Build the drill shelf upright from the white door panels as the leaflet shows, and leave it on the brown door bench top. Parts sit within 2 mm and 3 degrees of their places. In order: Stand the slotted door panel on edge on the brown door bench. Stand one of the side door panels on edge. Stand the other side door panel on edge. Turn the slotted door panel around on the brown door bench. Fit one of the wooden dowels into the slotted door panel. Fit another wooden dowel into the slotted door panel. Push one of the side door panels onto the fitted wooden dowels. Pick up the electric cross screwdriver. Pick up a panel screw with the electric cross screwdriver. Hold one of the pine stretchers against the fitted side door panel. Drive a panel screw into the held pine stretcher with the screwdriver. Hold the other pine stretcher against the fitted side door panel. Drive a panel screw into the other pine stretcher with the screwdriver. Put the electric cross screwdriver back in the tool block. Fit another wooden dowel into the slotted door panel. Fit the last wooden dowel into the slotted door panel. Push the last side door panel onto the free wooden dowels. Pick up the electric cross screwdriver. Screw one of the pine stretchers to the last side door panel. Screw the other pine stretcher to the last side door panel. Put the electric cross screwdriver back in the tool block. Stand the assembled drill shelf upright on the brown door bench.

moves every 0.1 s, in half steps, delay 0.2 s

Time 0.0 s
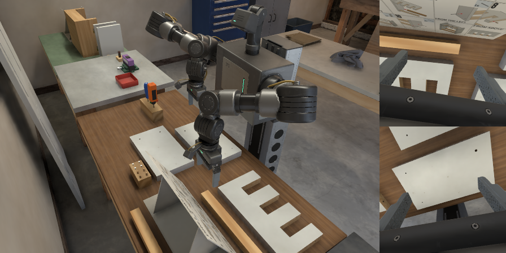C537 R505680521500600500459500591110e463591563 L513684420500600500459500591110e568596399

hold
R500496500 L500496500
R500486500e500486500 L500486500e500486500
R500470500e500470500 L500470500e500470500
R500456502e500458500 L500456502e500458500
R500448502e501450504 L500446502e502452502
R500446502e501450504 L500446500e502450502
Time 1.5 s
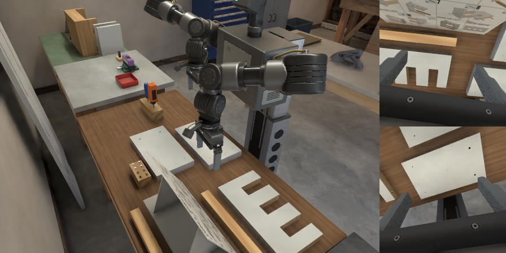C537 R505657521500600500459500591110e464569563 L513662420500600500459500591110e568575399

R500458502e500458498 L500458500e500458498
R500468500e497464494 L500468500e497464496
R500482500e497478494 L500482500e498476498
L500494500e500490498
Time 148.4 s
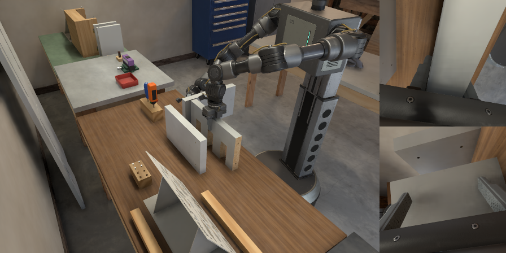C537 R494713571484500401500600500110e557668659 L527705520500600500586500551035e581609504

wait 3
R502500498
R503498493 L498498502
R506498489 L497498505
R508500486 L495498507
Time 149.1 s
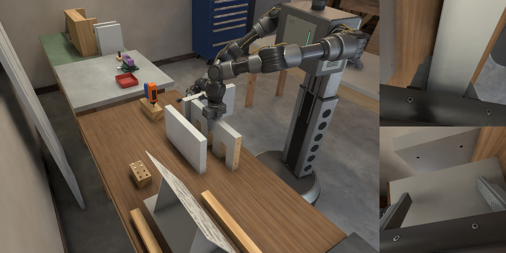C537 R494713571484500401500600500110e557668659 L527705520500600500586500551035e581609504

R511500484500500500500 L494498509
R514498479 L494498511
R517498472 L493498516
R520498468 L491498518
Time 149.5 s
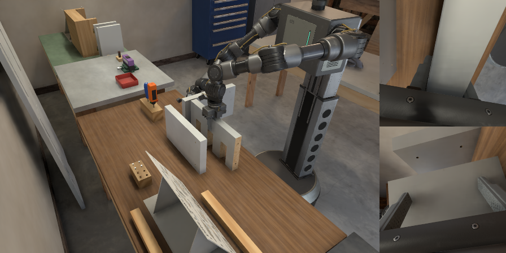C537 R495713570483500402500600500110e557668660 L527705520500600500586500551035e581609504

R522498465 L489498518
R522498463 L488498521
hold
R522498465
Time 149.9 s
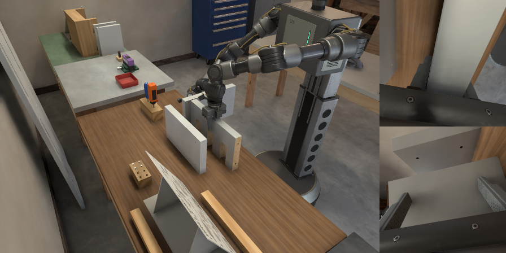C537 R495713570481501402500600501110e558669661 L527705520500600500586500551035e580610504

hold
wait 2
R522498463495492497500
R525498461484492491500
R527498458
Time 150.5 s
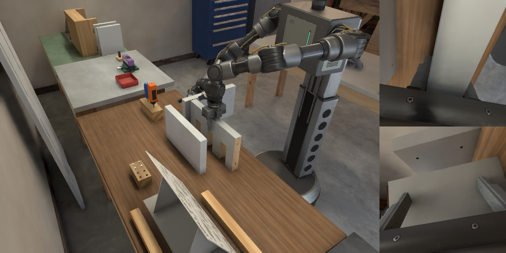C537 R495713569481500402500600500110e558669661 L527705520500600500586500551035e580610505

R528496456496492499500
R528496454509492504500 L488498523500500502500
R527496458514492508500
R529496458514492508500
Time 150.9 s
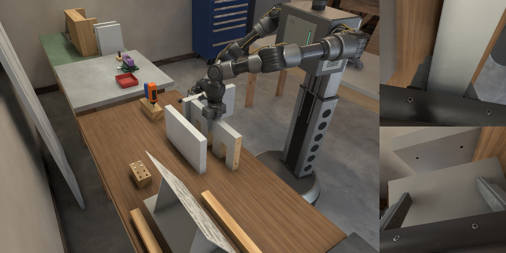C537 R495713569481501402500600501110e558669660 L527705520500600500586500551034e580610505

R531496458500492500500
R530498456486492492500
R528498456480490492500
R529498458485490495500
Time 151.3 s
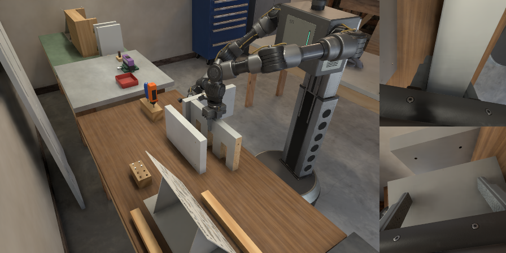C537 R495713568480501402501600501110e557668662 L527705519500600500586500552035e581609504

R530496456496490501500
R528496456509492506500
R527496458514492508500
R528496456514492508500
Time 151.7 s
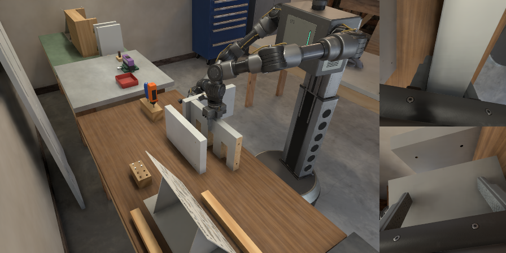C537 R496713568480501402500600501110e558669660 L527705519500600500585500552034e580610505

R530496456500490500500
R532498453486490492500
R530498454480490490500
hold
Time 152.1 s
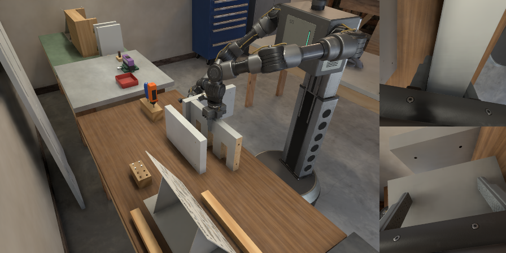C537 R496713568480501402501600501110e558669662 L527705519500600499585500552035e581609504

R528496456498490498500
R528496456509490506500
R529494458514490510500
R528494456512492508500
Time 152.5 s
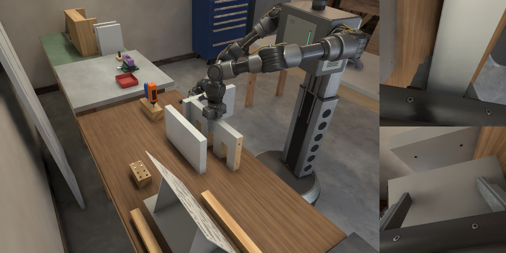C537 R496713567480501402500600501110e559670660 L527705519500600499585500553035e580610504

R532496453500490500500
R532496453487490494500
R530496454480490492500
R528496456484490493500
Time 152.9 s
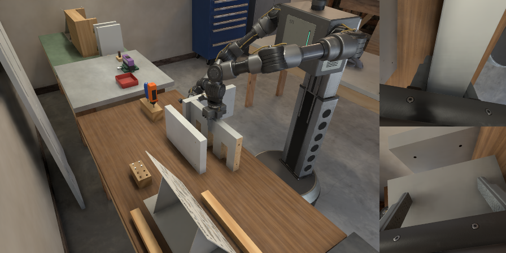C537 R496713567480501402501600501110e558669662 L527705518501600499585500552035e581609504

R528496456496490499500
R528494456507490505500
R528494456514492510500
R528494456514492510500
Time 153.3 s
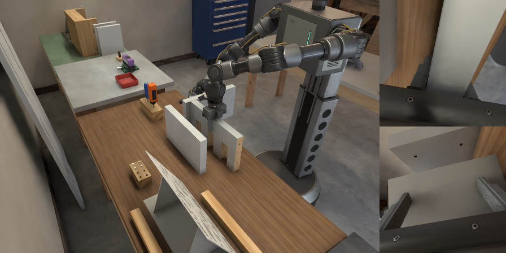C537 R496713567480501402500600501110e559670660 L527705518500600499585500553035e580610505

R530496454500490502500
R531496451487490494500
R530496454480490490500
R528496456484490493500
